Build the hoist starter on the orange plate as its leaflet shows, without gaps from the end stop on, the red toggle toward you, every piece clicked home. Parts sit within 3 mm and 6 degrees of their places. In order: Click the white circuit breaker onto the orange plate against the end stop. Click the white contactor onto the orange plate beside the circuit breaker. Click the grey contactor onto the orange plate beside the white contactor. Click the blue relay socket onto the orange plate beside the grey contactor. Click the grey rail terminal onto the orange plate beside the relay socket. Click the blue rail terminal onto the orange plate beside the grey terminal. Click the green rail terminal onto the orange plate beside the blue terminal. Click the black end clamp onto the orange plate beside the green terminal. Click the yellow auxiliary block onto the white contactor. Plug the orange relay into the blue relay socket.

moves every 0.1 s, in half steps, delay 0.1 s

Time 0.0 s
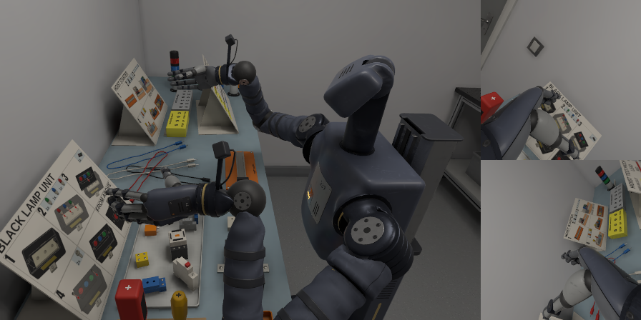C533 R452589507409506460463528588096t515488623i521606624m504606625r487607622l472604602e530643546 L455602383432517571572496570096t515512623i521394624m504394625r487393622l472396602e513660322

hold
B497500496
B488500484
B476501468
R511496506 L509494505 B465501453
L510494506 B456502443
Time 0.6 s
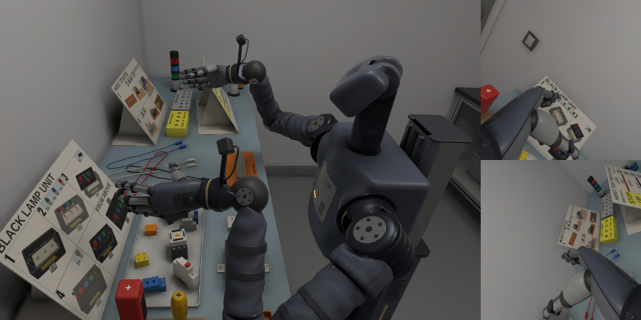C533 R469589519406507468471528591096t515488623i521606624m504606625r487607622l472604602e551643550 L461602395438517577578495563096t515512623i521394624m504394625r487393622l472396602e514660329

R508498502 B450503435
B447503431
L502500499 B448503433
B451503436
B456503443
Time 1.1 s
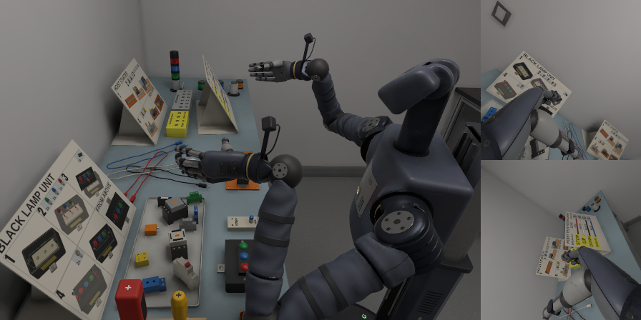C533 R528589544400506493495528596096t515488623i521606624m504606625r487607622l472604602e614643553 L488602426460517590591496541096t515512623i521394624m504394625r487393622l472396602e522660349

B464502454
R494500497 B474501469
L493502496 B486501484
R489502498 L491504495 B496500499
B501500515
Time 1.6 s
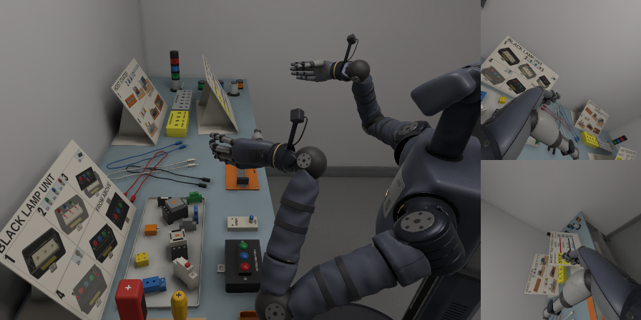C533 R553589549400506503505528596096t515488623i521606624m504606625r487607622l472604602e639643550 L502602435469517594595496532096t515512623i521394624m504394625r487393622l472396602e527660355

B501500531
R498498496 B500500545
L503498494 B500500556
R499500496 B500500564
L499500498 B500500568
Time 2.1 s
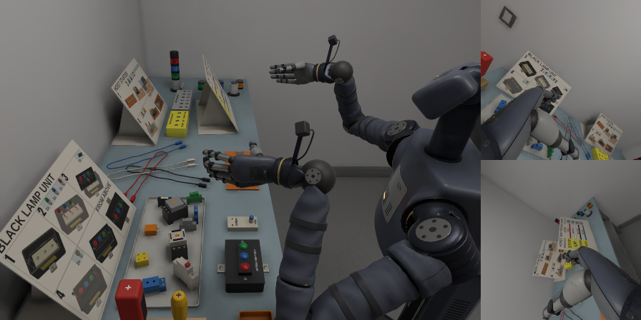C533 R529589531401506485488528595096t515488623i521606624m504606625r487607622l472604602e614643548 L499602411453517587587496548096t515512623i521394624m504394625r487393622l472396602e539660337

B500500567
L502498499 B500500563
B500500554
B500500543
R502500504 B500500529
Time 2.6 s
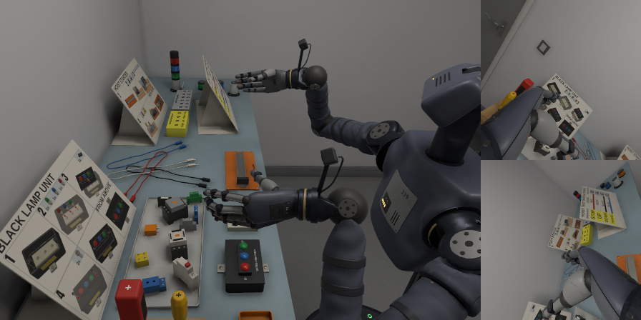C533 R504589504407506464467528590096t515488623i521606624m504606625r487607622l472604602e584643540 L502602380435517574575496566096t515512623i521394624m504394625r487393622l472396602e558660317

L500500504 B500500513
R502500505
R502500504
hold
hold
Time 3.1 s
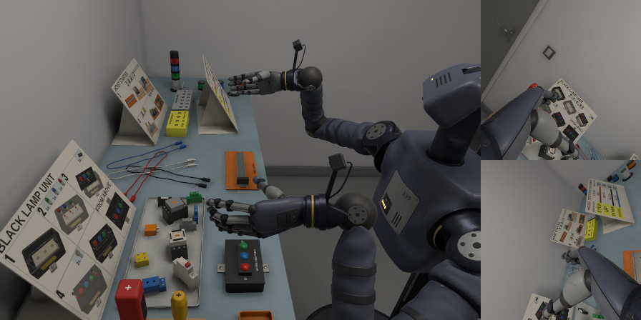C533 R503589502408506461465528589096t515488623i521606624m504606625r487607622l472604602e581643539 L503602378433517572573496568096t515512623i521394624m504394625r487393622l472396602e560660316

hold
Ri499500500m500496500
Ri497500500m500476497r500484501l500495502
Ri496500500m501450480r500456492l502471507
Ri496500500m502447456r502439465l506443491
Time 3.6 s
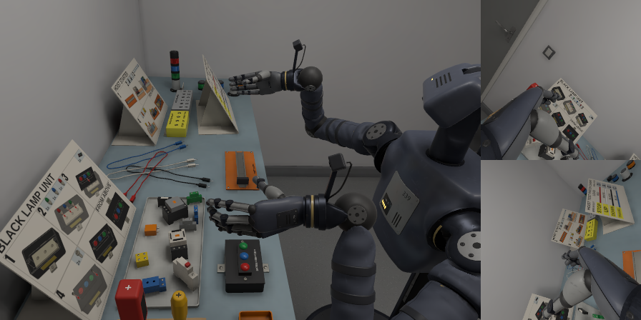C533 R503589502408506461465528589094t515488623i519606624m504588624r487595623l472600605e581643539 L503602378433517573573496568096t515512623i521394624m504394625r487393622l472396602e560660316

Ri497500500m502469458r503455448l507443463
Rm501490476l504470455
Rl500494469
Rm500499495l500502489
Rt500502501i500498501m500499496r500501496l501501496
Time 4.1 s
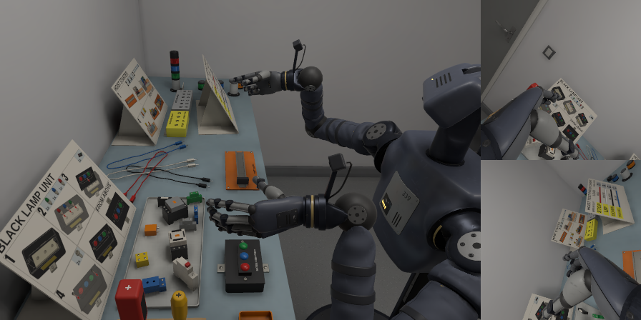C533 R503589502408506461465528589071t515488623i515604624m506544578r490539570l478538562e581643539 L503602378433517573573496568096t515512623i521394624m504394625r487393622l472396602e560660316

R498502495501496497500t500510501i500489501
R497506488504490494500t500512501i500488501
R493510479507484490500t500513501i500488500
R490516472510478487500i500489500
R487518466512474484500i500488500
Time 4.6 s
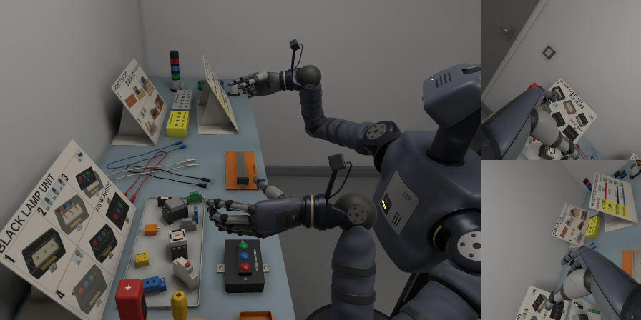C533 R501592497414515451456527586046t515504626i515587626m506543574r490540567l479539560e581642539 L503602378433517573573496568096t515512623i521394624m504394625r487393622l472396602e560660316

R484520465514472483500t500503498i500489500
R486520463515470485500t500508499i500488500
R485522461515470485500t500510500i500495500
R485522461515470485500t500511500i500494500
R484522459518470486500t500511500
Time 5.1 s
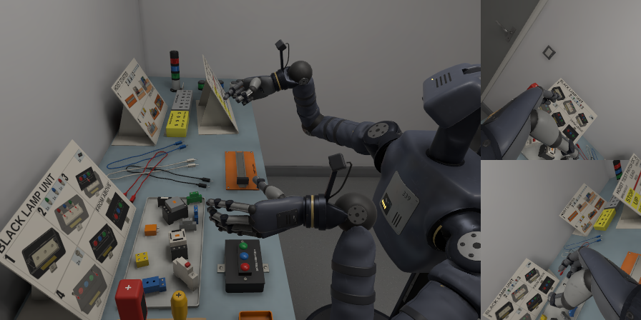C533 R498599486434535433438524574029t515514625i516573626m506543574r490540567l479539560e576640537 L503602378433517573573496568096t515512623i521394624m504394625r487393622l472396602e560660316

R483524457518470487500t500506500i500499500
R483526457518472487500t501508499i501488498m500500499r500500499l500500499
R482526455518472487500t500501500i500499500m500501500l500499500
R481528454519472489500t500508499i500493499l500500499
R481530454519472489500t499501500i499505500m500500501l500500501
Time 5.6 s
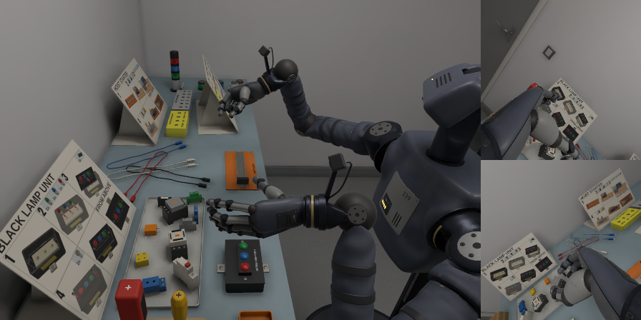C533 R493607473460555427422520558016t516524624i516566625m506544574r490540566l479539559e567638532 L503602378433517572573496568096t515512623i521394624m504394625r487393622l472396602e560660316

R481532452522472490500i499504500
R482534449523472492500
R481534447521472493500
R481534447521472493500
R481536447522472495500
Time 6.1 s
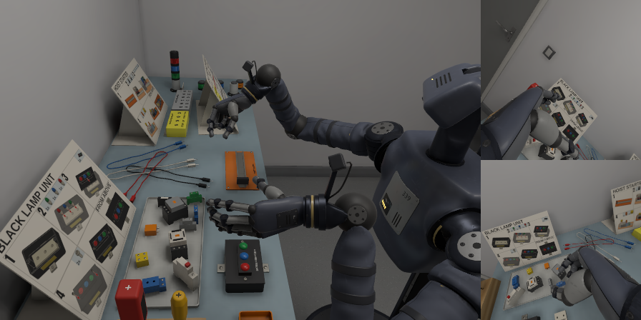C533 R489617459485572432410518539017t515524624i515570625m506544575r490540566l479539560e557637523 L503602377433517572573496568096t515512623i521394624m504394625r487393622l472396602e560660316

R480538445523472497500
R482538445523472497500
R482538445523472498500
R482538445524472500500
R484540444522474501500
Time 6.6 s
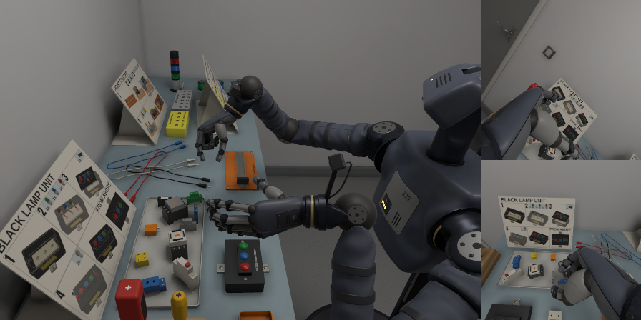C533 R484628445504586449402514516017t515524624i515570625m506544575r490540566l479539560e547636512 L503602377433517572573496568096t515512623i521394624m504394625r487393622l472396602e560660316

R484540444522474501500
R483540442523472503500
R483538442521472504500
R485538443522472505500
R485538443523472507500
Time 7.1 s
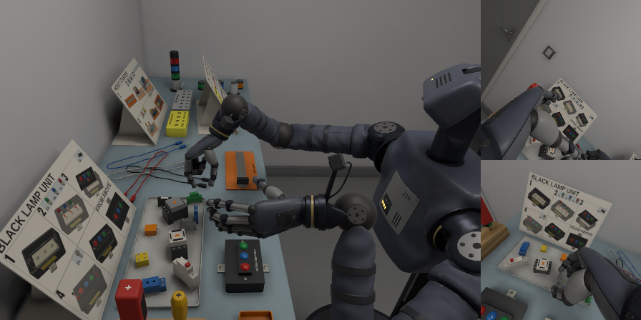C533 R480639431513594469401512494017t515524624i515570625m506544575r490540566l479539560e541635502 L503602377433517572573496568096t515512623i521394624m504394625r487393622l472396602e560660316

R485536443523474507500
R487536442524474509500
R489536441522474510500
R489534446520474511500
R492532447521474513500
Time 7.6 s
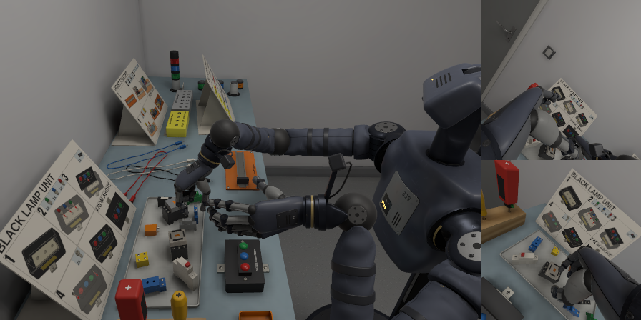C533 R476650415510599496406508468017t515524624i515570625m506544575r490540566l479539560e535634485 L503602377433517572573496568096t515512623i521394624m504394625r487393622l472396602e560660316

R494530448522474514500e491492460
R495528450520472515500e493492464
R496524451520474515500e495494465
R499520454518474516500
R503518457519474518500
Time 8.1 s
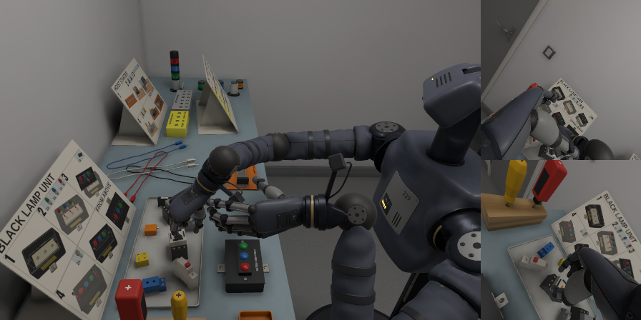C533 R474658401494598517416505446017t515524624i515570625m506544575r490540566l479539560e533632475 L503602377433517573573496568096t515512623i521394624m504394625r487393622l472396602e560660316

R504518461517474519500
R505514463516474517500
R506512469514478516500
R505510476511482515500
R505510482508486512500
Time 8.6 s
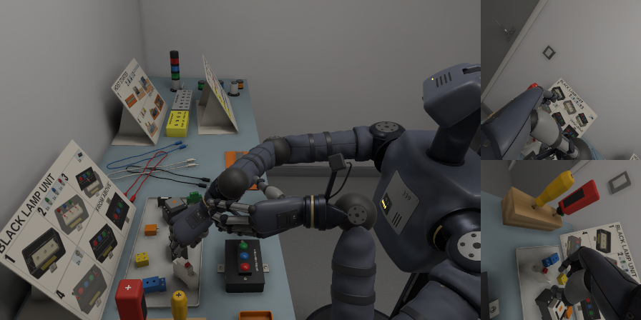C533 R474661393474592528429502429017t515524624i515570625m506544575r490540566l479539560e533632469 L503602377433517573573496568096t515512623i521394624m504394625r487393622l472396602e560660316

R503508488503490507500
R502506495502494504500
hold
R500500500
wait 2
R499508498
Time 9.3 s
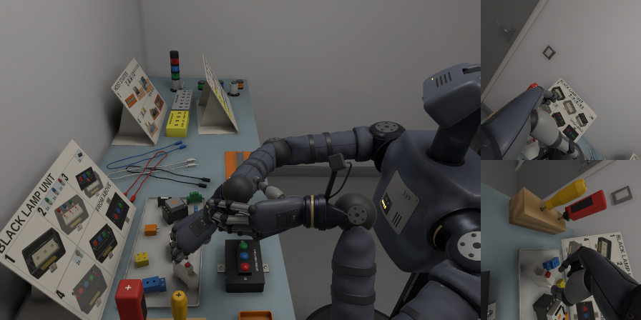C533 R474663391469591529433501426017t515524624i515570625m506544575r490540566l479539560e533633469 L503602377433517573573496568096t515512623i521394624m504394625r487393622l472396602e560660316

R499520498
R497528499
R498530501
R500528500
R500520500
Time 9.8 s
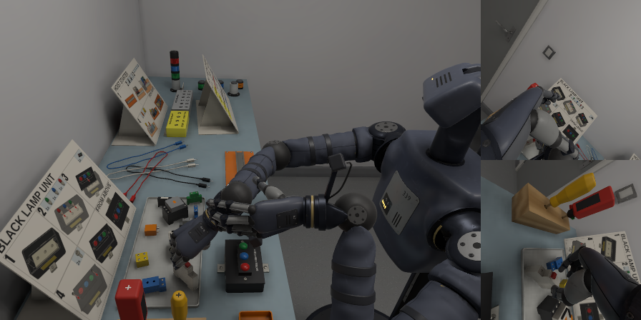C533 R474669391469591529433501426017t515524624i515570625m506544575r490540566l479539560e534637469 L503602377433517573573496568096t515512623i521394624m504394625r487393622l472396602e560660316

R500512500
hold
hold
hold
R501502502500502500500t500504500i500496500
hold
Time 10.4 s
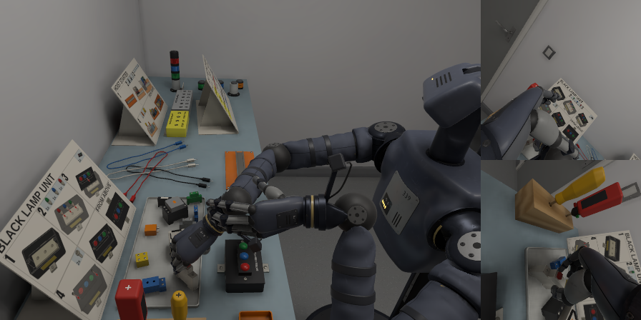C533 R474671391469591529433501426017t515524624i515569625m506544575r490540566l479539560e534638469 L503602377433517573573496568096t515512623i521394624m504394625r487393622l472396602e560660316

R500502500t500504500i500496500
Rt500503500i500496500
R502500499t500503500i500496500
Rt500503500i500495500
Rt500503500i500495500
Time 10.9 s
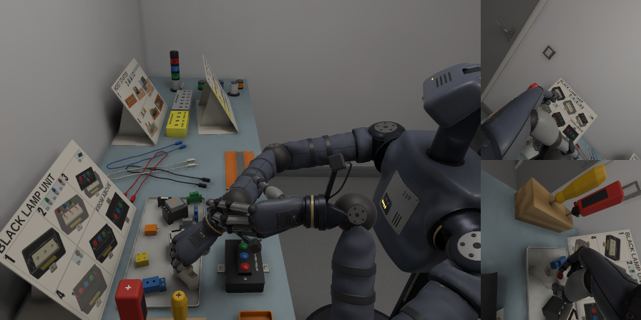C533 R474672391469591529432501426008t515530624i515563625m506543575r490540566l479539560e534638469 L503602377433517573573496568096t515512623i521394624m504394625r487393622l472396602e560660316

R500496500t500503500i500499500
R499482503t500506498i501492497m500500499l500500499
R499462507500498500500t502521492i504478491m500500497r500500498l500500497
R499438518500494500500t504533484i507467483r500500497l501500497e494466520
R499424533500490500500t504536482i507466481m500500497r500500497e495460537
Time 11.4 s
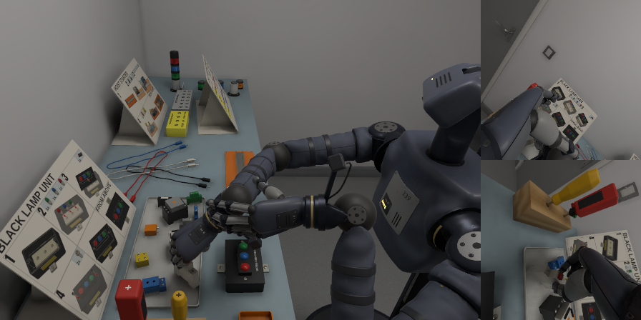C533 R474666392469591528433501425004t516533624i516560625m506544573r490540564l479539558e533634471 L503602377433517573573496568096t515512623i521394624m504394625r487393622l472396602e560660316

R504426557500484500500t504535483i507465481m500500497r500500497l501501497e500466564
R510436577499478498500m500500497r500500497e508480582
R517448591499476498500m500500497r500500497l500500498e516488596
R522462598500478500500m500500497r500500497l500500498
R527472600500478500500
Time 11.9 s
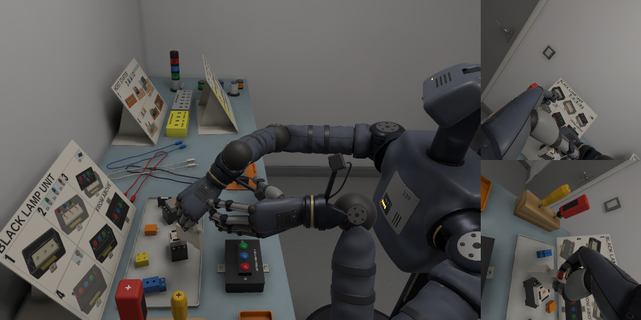C533 R476649411464591522448500415003t515533624i516560625m506544568r490540560l479540554e537628493 L503602377433517573573496568096t515512623i521394624m504394625r487393622l472396602e560660316

R530480601499478498500m500500497r500501498l500501498
R532490602499478498500
R532496602499480498500m500500497r499501498l500501498
R533502603499482498500
R532504602500482500500
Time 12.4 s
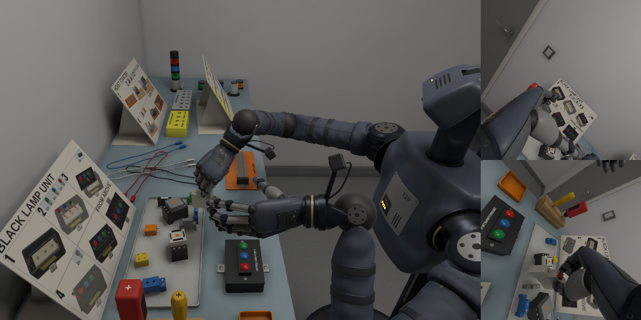C533 R484645435461591514465500406003t515533624i516560625m506544565r490541557l479541552e547630514 L503602377433517573573496568096t515512623i521394624m504394625r487393622l472396602e560660316

R532508602502482499500m500501499r500502499l500501500
R534510601501484497500e575496569
R534512601499484498500e579494563
R534514601500484500500e580492556
R535518598500486500500e582488551
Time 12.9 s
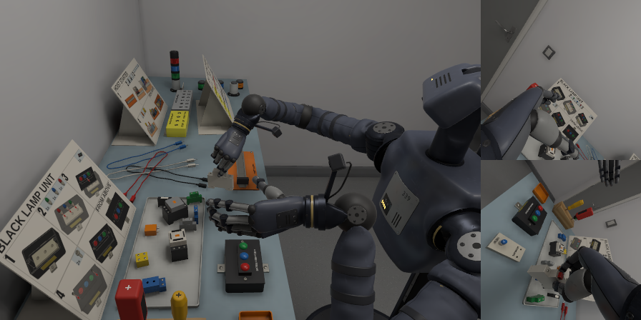C533 R494647466458591507482499402004t515533624i516560625m506545563r490543556l478542551e573630538 L503602377433517573573496568096t515512623i521394624m504394625r487393622l472396602e560660316

R537520597501486497500
R539522597501486497500
R540524594500486500500
R539530588500486500500
R537536578502486499500
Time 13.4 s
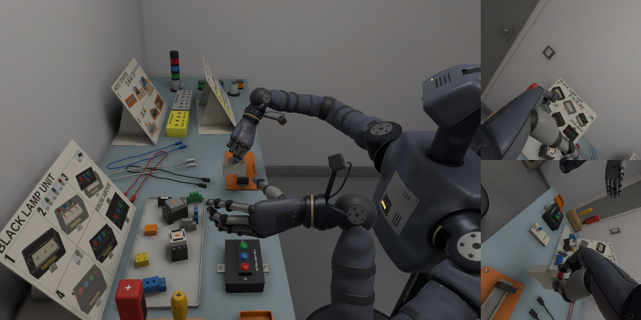C533 R505654492458591501496499400004t515533624i516559625m506545563r490543556l478542551e595624547 L503602378433517573573496568096t515512623i521394624m504394625r487393622l472396602e560660316

R530544557502488499500
R524548533500490500500
R514542516500494500500
R507532506
R503518501
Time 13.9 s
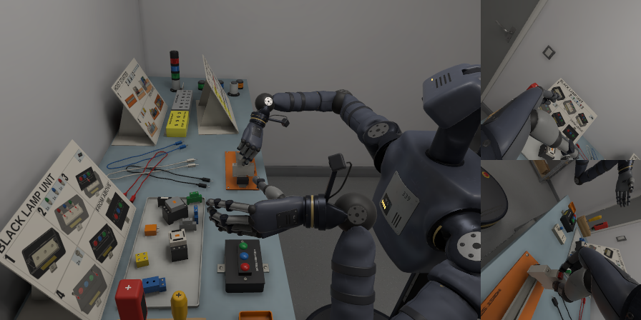C533 R512665503458591498505499400004t515533624i516559625m506545563r490543556l478542551e603621549 L503602378433517573573496568096t515512623i521394624m504394625r487393622l472396602e560660316

hold
hold
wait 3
R501498497
hold
hold
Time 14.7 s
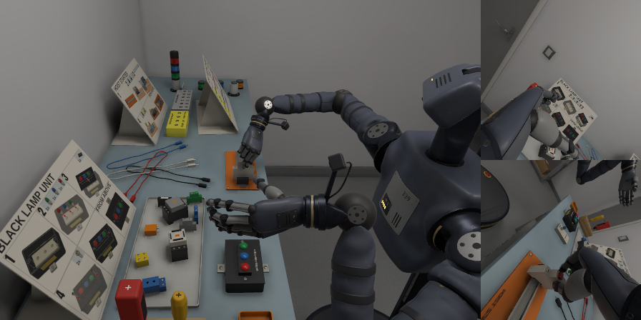C533 R512667503458591498505500400004t515533624i516559625m506545563r490543556l478542551e603621549 L503602378433517573573496568096t515512623i521394624m504394625r487393622l472396602e560660316

hold
R500502496499498503500
R501506493499498507500
R502512495497500508500
R502514495496500506500
R501516497
